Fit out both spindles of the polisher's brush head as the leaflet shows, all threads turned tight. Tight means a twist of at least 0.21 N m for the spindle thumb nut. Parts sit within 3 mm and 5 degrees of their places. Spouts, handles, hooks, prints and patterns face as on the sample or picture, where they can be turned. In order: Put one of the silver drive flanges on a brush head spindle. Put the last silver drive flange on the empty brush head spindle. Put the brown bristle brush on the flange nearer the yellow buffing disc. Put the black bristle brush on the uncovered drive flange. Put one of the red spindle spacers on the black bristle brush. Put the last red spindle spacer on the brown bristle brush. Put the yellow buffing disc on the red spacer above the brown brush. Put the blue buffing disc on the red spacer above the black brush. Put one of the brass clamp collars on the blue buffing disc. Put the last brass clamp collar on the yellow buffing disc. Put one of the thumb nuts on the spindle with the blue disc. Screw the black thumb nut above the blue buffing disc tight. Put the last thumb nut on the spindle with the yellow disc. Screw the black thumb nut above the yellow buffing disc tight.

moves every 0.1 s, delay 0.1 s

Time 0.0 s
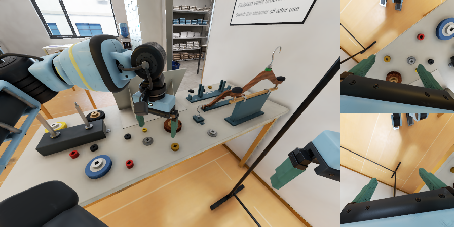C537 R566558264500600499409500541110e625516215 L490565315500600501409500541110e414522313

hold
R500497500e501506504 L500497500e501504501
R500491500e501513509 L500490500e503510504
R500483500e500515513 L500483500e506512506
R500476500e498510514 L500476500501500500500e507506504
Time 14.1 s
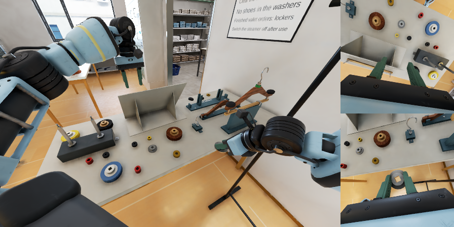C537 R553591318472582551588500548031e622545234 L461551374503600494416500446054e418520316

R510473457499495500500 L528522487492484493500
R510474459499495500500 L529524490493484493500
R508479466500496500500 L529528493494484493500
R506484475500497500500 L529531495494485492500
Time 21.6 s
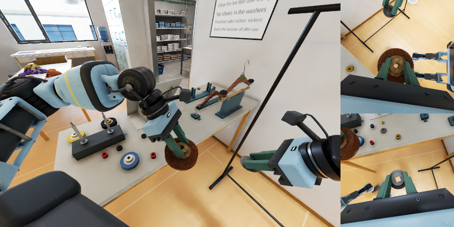C537 R559575292467582546582501558031e632537213 L511566297552582476458500409034e407535315

B451537465
L499500501 B449539465
B447540464
B447541463
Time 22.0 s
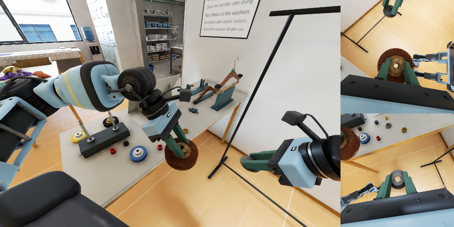C537 R559575292467582546582501558031e629537209 L511566297552582476458500409034e405535314

B446542462
B445542461
B445542461
B445542461
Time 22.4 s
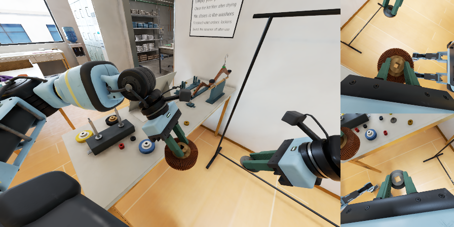C537 R559575292467582546582500558031e632537213 L511566297552582476458500409034e407535315

B445542462
B445542462
B446541462
B447540463
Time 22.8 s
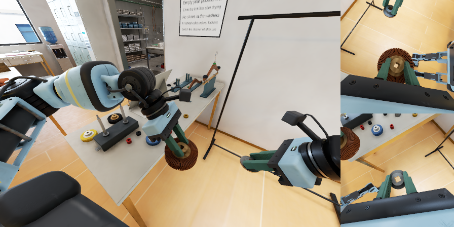C537 R559575292467582546582500558031e629538209 L511566297552582476458500409034e405535315

B449540464
B450539465
B451537466
B453535467
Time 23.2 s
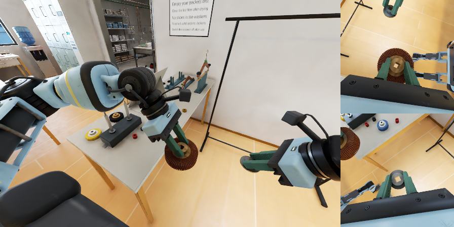C537 R559575292467582546582500558031e632538213 L511566297552582476458500409034e407535315

B455534469
B458532470
B460530472
B463527474
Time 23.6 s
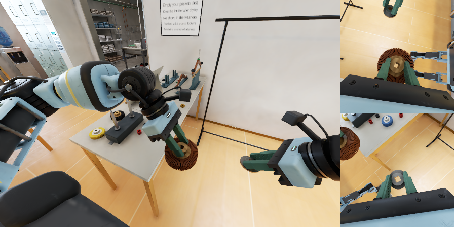C537 R559575292467582546582500558031e632538213 L511566297552582476458500409034e407535316

B466525477
B469523479
B472521481
B476518483
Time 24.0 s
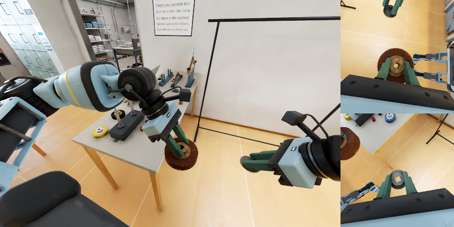C537 R559575292467582546582500558031e632538213 L511566297552582476458500409034e407535316

B480515485
B483512488
B486510491
B490507494
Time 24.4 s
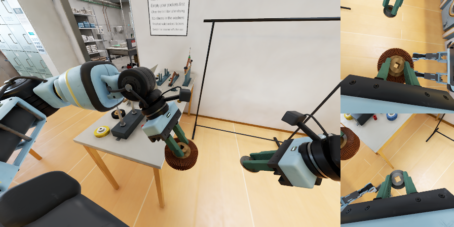C537 R559575292467582546582500558031e632538213 L511566297552582476458500409034e407535315

B494504496
hold
hold
hold
